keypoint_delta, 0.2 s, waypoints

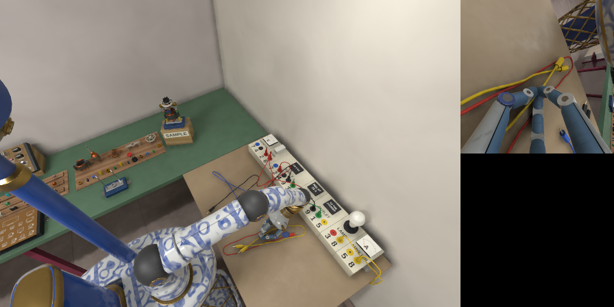R 41 1035 383, -65 67 -36, -71 -38 59, 1, tips 0 -7 147, 7 4 148, -8 6 148. Base. Camera 1052, -8 76 64, 99 10 0

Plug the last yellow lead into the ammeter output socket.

R499502500496498503503501497t500502500i494497496m505496497 B500500500
